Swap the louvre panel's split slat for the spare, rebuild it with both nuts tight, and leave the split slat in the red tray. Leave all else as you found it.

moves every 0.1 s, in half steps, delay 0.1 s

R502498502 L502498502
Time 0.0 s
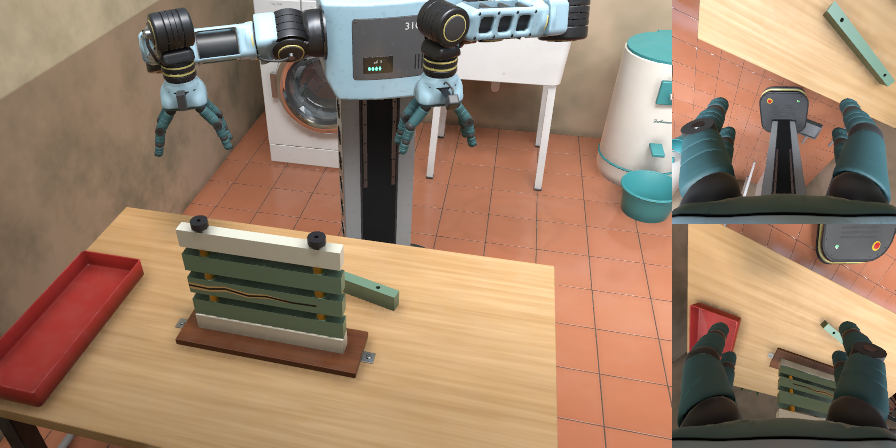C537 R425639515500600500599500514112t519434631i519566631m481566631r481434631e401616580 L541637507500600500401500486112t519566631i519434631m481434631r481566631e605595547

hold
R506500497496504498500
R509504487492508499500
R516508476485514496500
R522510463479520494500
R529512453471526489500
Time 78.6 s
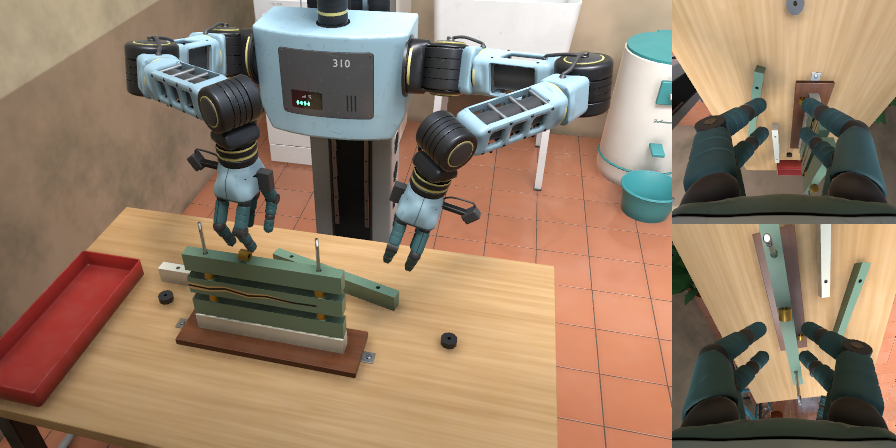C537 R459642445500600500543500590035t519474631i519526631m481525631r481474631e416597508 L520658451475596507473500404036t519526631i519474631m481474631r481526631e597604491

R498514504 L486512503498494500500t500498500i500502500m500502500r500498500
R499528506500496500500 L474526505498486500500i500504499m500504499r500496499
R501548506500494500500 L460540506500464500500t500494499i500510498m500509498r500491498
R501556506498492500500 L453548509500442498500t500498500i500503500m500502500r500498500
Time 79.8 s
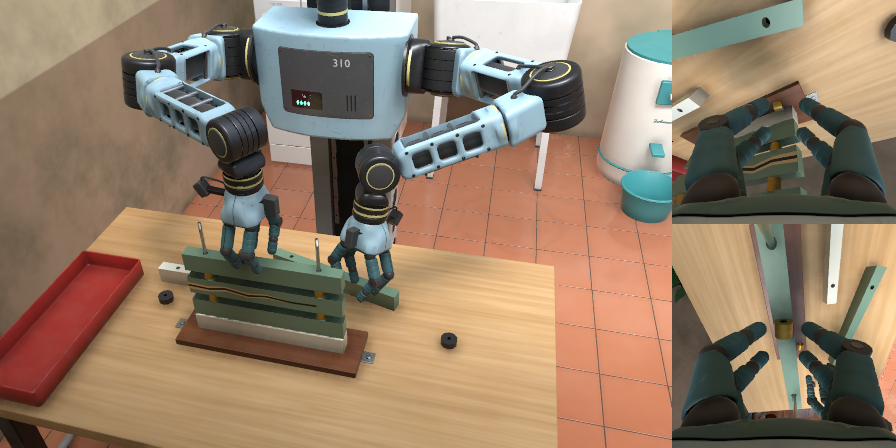C537 R459654446500600500539500592035t519474631i519526631m481525631r481474631e413602507 L500681452487597480581499442030t519523631i519477631m481477631r481523631e579604478

L466556500500464502500
L480550498
L492532499498494500500
L498514500498498500500
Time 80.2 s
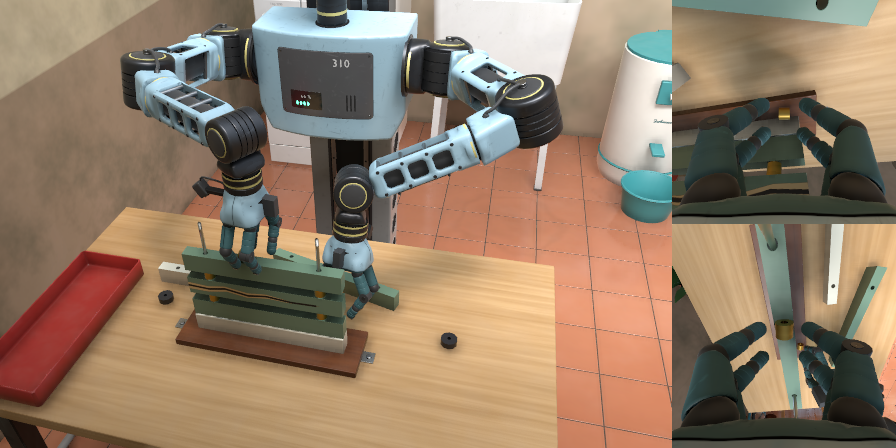C537 R459654446500600500539500592035t519474631i519526631m481525631r481474631e413602507 L495690452490597478590500456030t519523631i519477631m481477631r481523631e571608474

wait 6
R500498504 L500500502
hold
hold
hold
R500500502t500506500i500493500m500494500r500506500 L498516498e492502497
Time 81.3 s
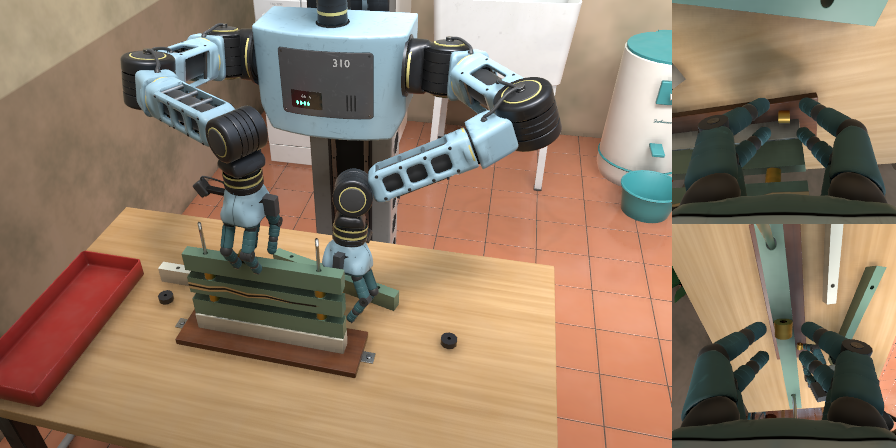C537 R460654446500600500539500592035t519474631i519526631m481525631r481474631e413602507 L495691452490597478590500456030t519523631i519477631m481477631r481523631e571609474

R500500500500498500500t500512500i500487500m500488500r500512500 L497534494500502500500
Rt500512500m500488500r500512500 L495546492
Rt500502499i500497499m500497499r500503499 L495544492502502502500
Rt500505498i500491497m500492497r500508497 L498530496
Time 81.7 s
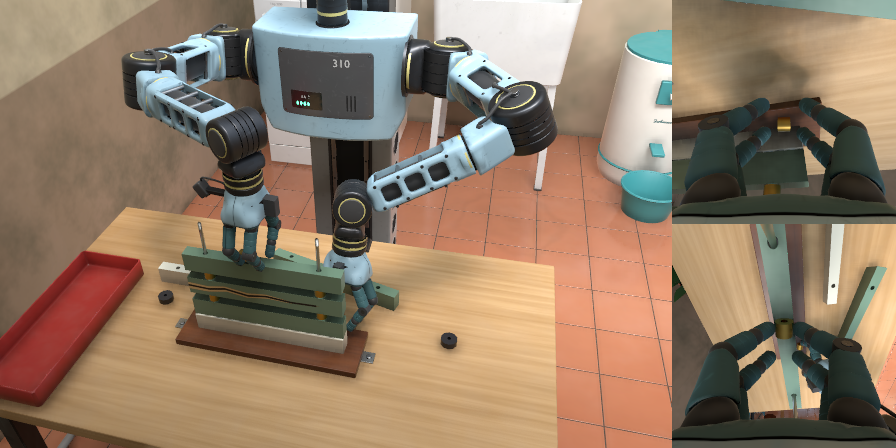C537 R460654446500600500538500593015t519485631i519516632m481516631r481484631e414603507 L495696450489597478590500455030t519523631i519477631m481477631r481523631e569610473

Ri500491496m500493497r500508497
Ri500491497
R498500504r500504499
Rt500505499
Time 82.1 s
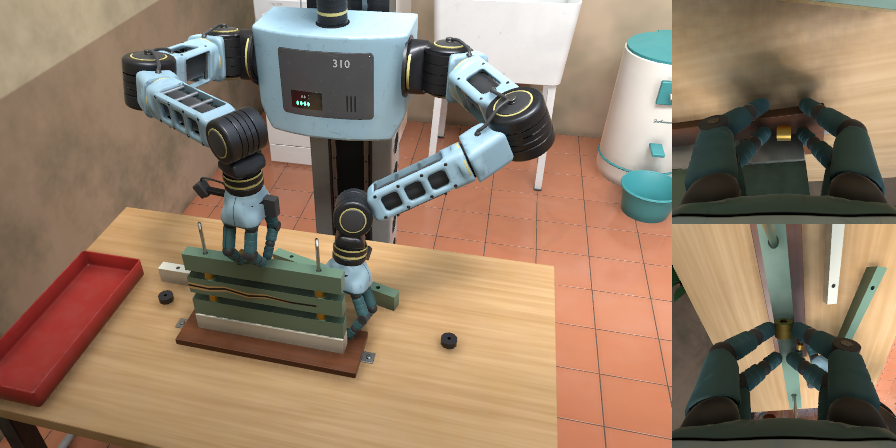C537 R460654446500600500538500593014t519485630i519514630m481509628r481491629e414603507 L495699450489597479589501455030t519523631i519477631m481477631r481523631e569612473

hold
Lt500494500i500506500m500505500r500495500
Lt500488500i500512500m500512500r500489500
hold
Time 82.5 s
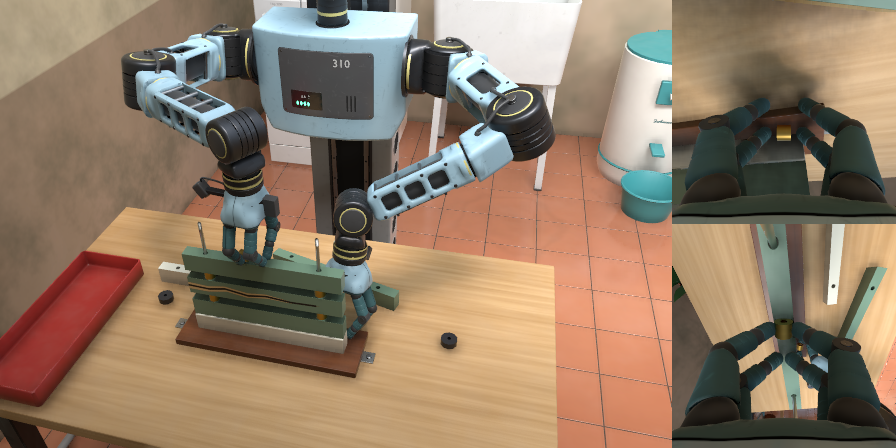C537 R460654446500600500538500593013t519485631i519514630m481509628r481491628e413603507 L495699450489597479589501455021t519518631i519481631m481481631r481520631e569612473

Lt500497499i500504499m500504499r500496499
Lt500495497i500508497m500508497r500492497
Lt500496498
Lt500495499i500507498m500508498r500492498
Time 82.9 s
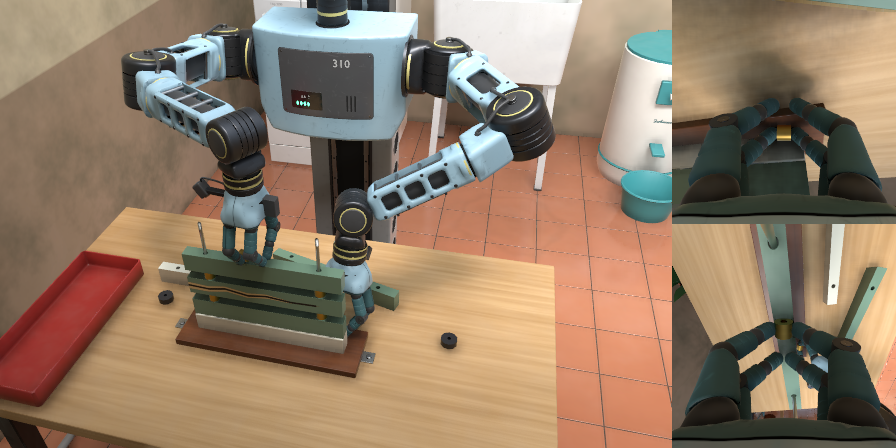C537 R460654446500600500538500593013t519485631i519514630m481509628r481491628e413603507 L495699450489597479589501455004t519511629i519490629m481487630r481514630e569612473

Lm500507498
hold
hold
hold
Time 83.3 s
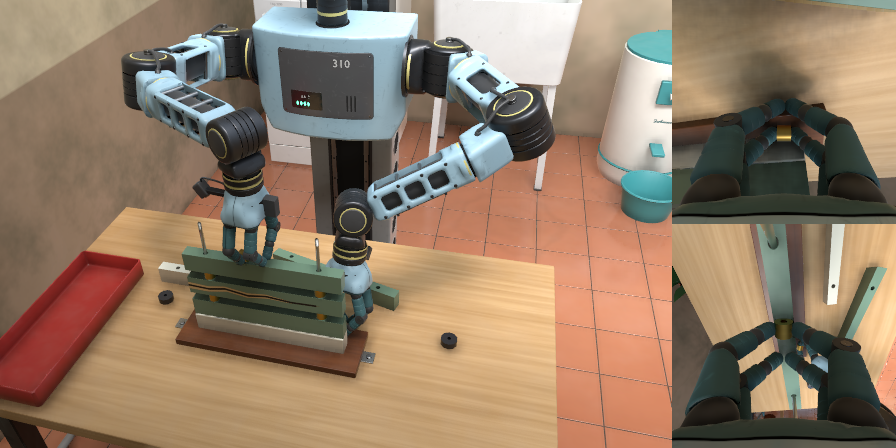C537 R460654446500600500538500593013t519485631i519514630m481509628r481491628e413603507 L495699450489597479589501455000t519509629i519494629m481487631r481514631e569612473

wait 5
R500492502 L500484504
R500486502 L503468508
R500480504 L505456512
R500480504 L505458513
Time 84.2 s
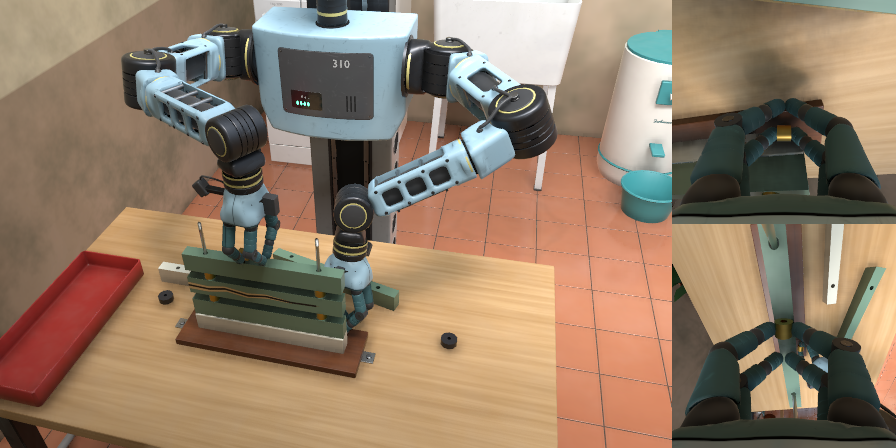C537 R460652446500600500538500593013t519485631i519514630m481509628r481491628e414602507 L495695451488597479589501455000t519509629i519494629m481487631r481514631e570610474

L503470510
L501484506
R498498502
R498498502
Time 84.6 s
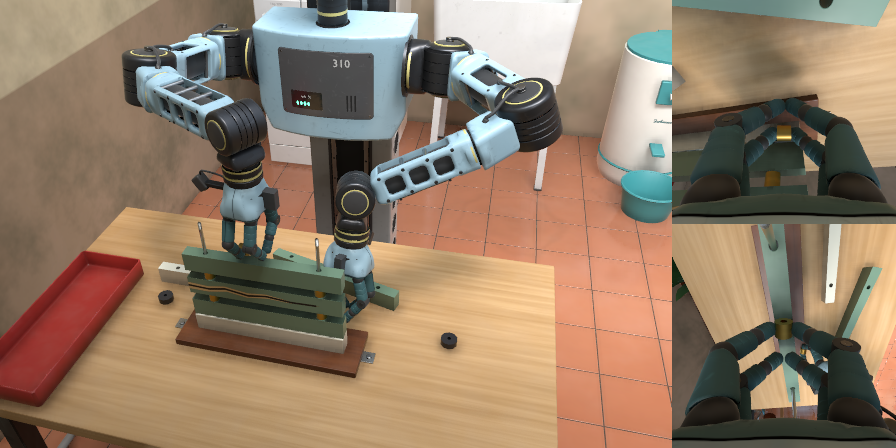C537 R460651446500600500538500593013t519485631i519514630m481509628r481491628e414601507 L495691451489597479589501455000t519509629i519494629m481487631r481514631e572609474

hold
R500496504 L502498502
R499486506 L520500502502500498500
R499476512 L542502501504498498500e527492511
R496482537500500496500 L578504496513496493500e546498519
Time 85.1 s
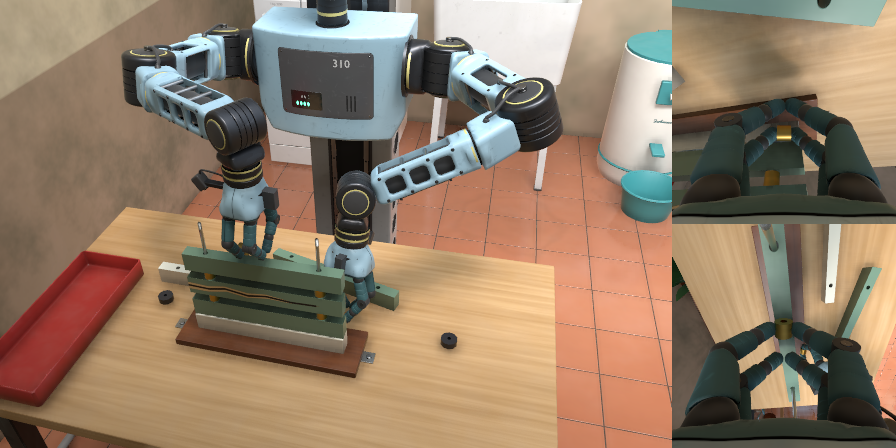C537 R460650446500600500538500593013t519485631i519514630m481509628r481491628e414601508 L496691451489597479589501455000t519509629i519494629m481487631r481514631e572609475

R493498565497500492500i500494498 L603506489523494487500e559502526
R482522596492498481500 L620510479531492485500e555510526
R470540618489496469500 L616516475531492485500e545508523
R458556629485494455500 L588528478521494488500
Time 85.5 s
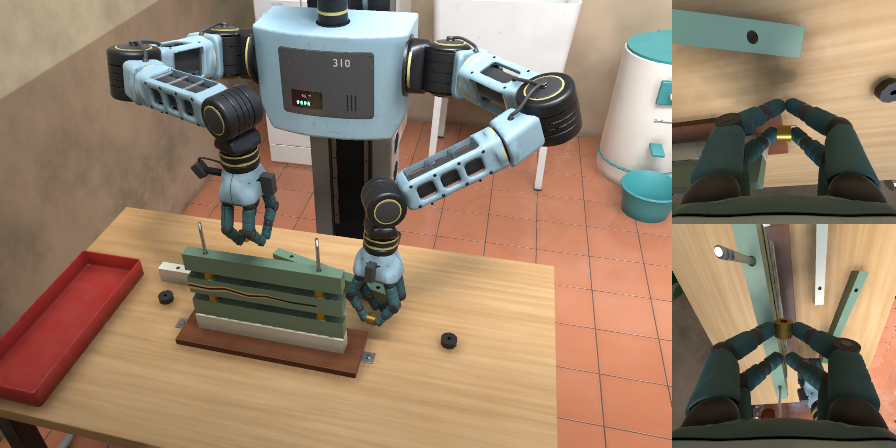C537 R459649455504600497538501593013t519485631i519515631m481509628r481491628e404600512 L512693450495599490591500458000t519508629i519494629m481487631r481514631e582609479

R452564630482492448500 L555542486511498493500
R447570624481492440500 L525544493
R445574621481492436500 L510536499502500498500
R442578615481492434500 L504520502
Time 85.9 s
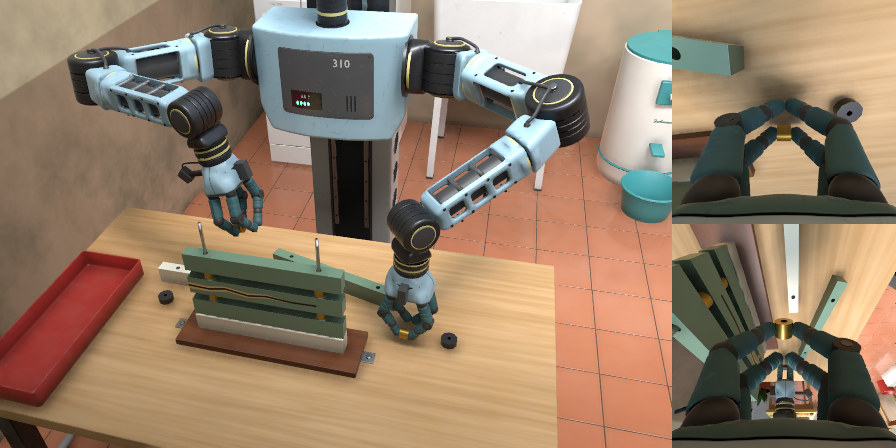C537 R452660475532594487534501594013t519485631i519515631m481509628r481491628e378612534 L524699447500600500592500460000t519508629i519494629m481487631r481514631e585611480

R440580611481492436500
R439586607481492440500
R439592603484494445500
R444598593487496457500
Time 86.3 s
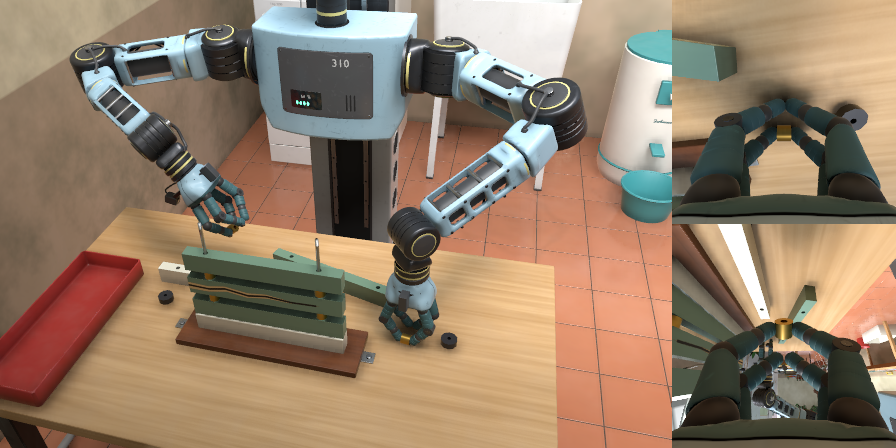C537 R441675497569570480528500596013t519485631i519515631m481509628r481491628e368620576 L525701447500600500592500460000t519508629i519494629m481487631r481514631e585613480

R452598578491498469500
R470590554494498483500
R485578532
R496558515
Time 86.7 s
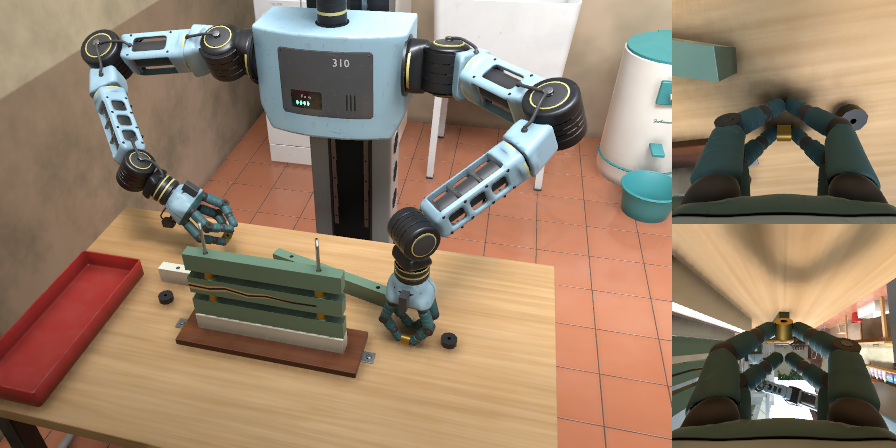C537 R434691509581555477527500596013t519485631i519515631m481509628r481491628e368621582 L525701447500600500592500460000t519508629i519494629m481487631r481514631e585613480

R501538506
R500520502
hold
hold
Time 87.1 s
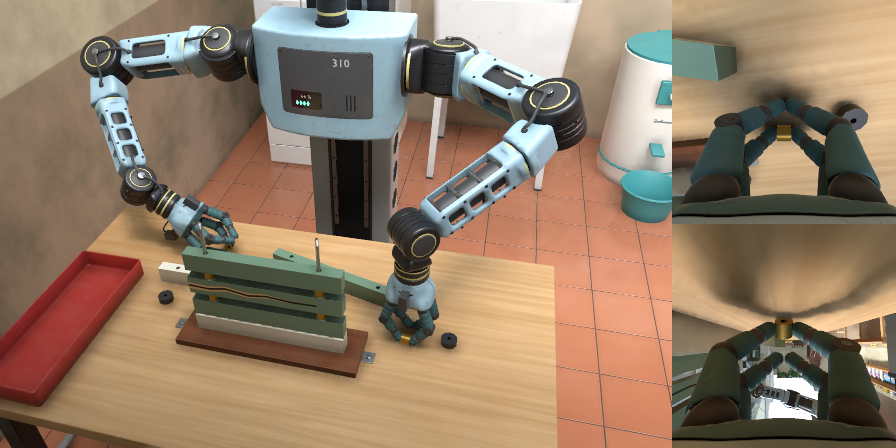C537 R434697510581554478527500596013t519485631i519515631m481509628r481491628e368623581 L525702447500600500592500460000t519508629i519494629m481487631r481514631e585612480

hold
hold
hold
R502500500 L502500500
R504498500
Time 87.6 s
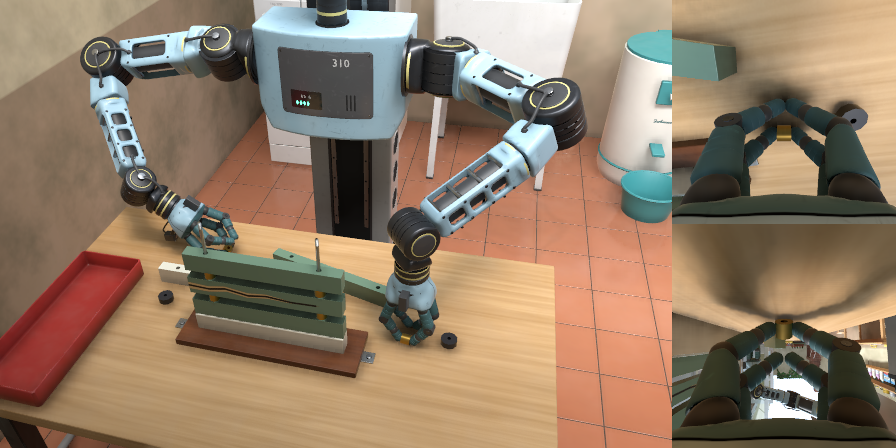C537 R434698510581555478527500596013t519485631i519515631m481509628r481491628e368623581 L525702447500600500592500460000t519508629i519494629m481487631r481514631e585612480

hold
hold
hold
Ri500495499 L502500502498500500500
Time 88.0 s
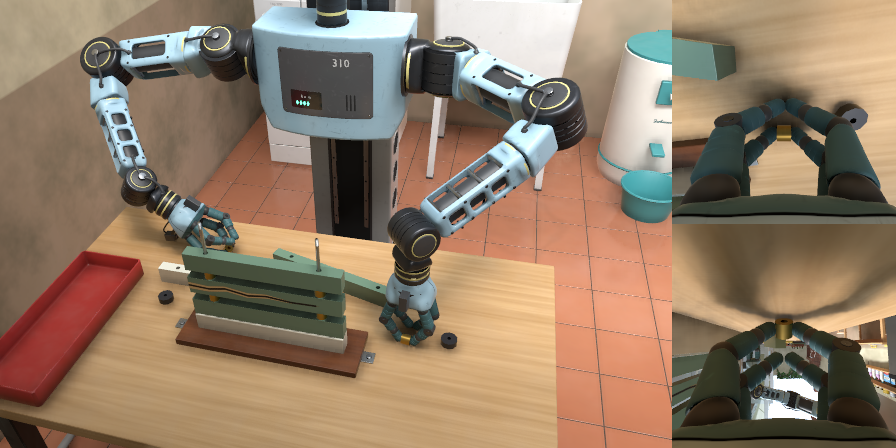C537 R434698509581555478527500596013t519485631i519515631m481509628r481491628e368623580 L525702446500600500592500460000t519508629i519494629m481487631r481513631e585613480

R502498500500500502500t500501500i500498500 Lt500504501i500496501m500503499r500498499
Rt500499500i500501500m500501500r500499500 L502498502t500511501i500487502m500494500r500506500
R500494502498500500500t500496500i500503499m500503500r500496500 L502496500t500516501i500482502m500489500r500511500
R500480502t500495500i500505500m500506501r500494501 L502482500502500500500t500514501i500484502m500488500r500512500
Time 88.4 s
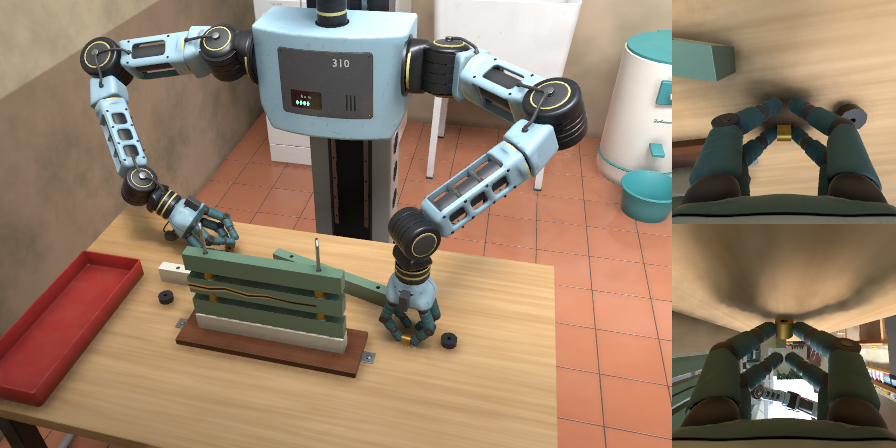C537 R434697509580555478527500596016t519484631i519516631m481509628r481491628e368623580 L525702446500600499592499460011t519515630i519488630m481485631r481516631e585612480

R502458504500500502500t500489500i500510500m500513502r500487502 L500468502502502500500
R506436501506500517500t500492500i500508500m500513502r500487502 L500462502500510500500r500504500
R510424501512500535500m500511502r500489502 L498466502500524500500
R510428499510500541500m500507501r500493501 L496476498500548500500
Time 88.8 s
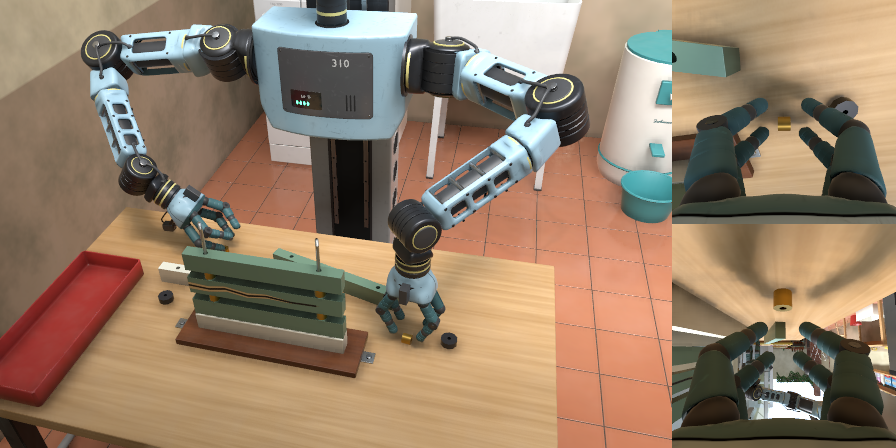C537 R434690509577560479527500596033t519475631i519524631m481520630r481480630e369620583 L525697446500600499590499457034t519526631i519475631m481474631r481526631e586611481

R508444497508500535500i500501500m500504501 L492484497500574500500
R504466498504500522500 L490492497500598500500
R502484500 L486494498500614500500e485494492
Rm500501500r500499500 L486496498500622500500
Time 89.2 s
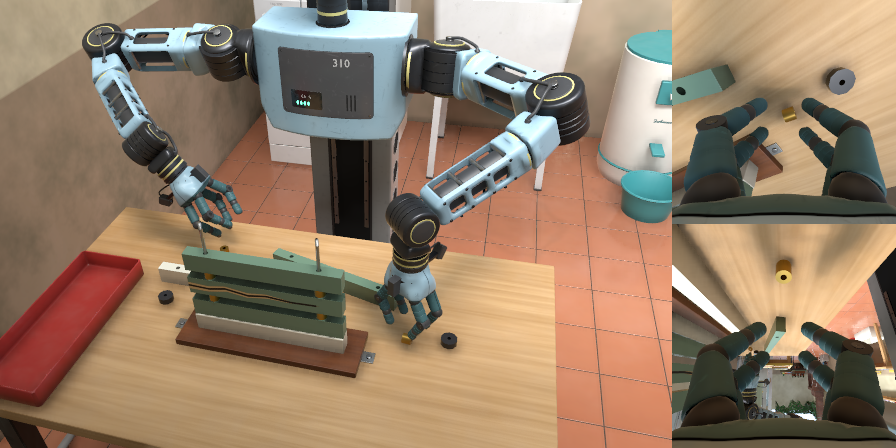C537 R435681509564574482527501596035t519474631i519526631m481525631r481475631e369618585 L523694446500600500563500422035t519526631i519475631m481474631r481526631e586610481

L485496496500624500500
Rm500501500 L487498495500616500500
L487498495500604500500
L485498496500582500500
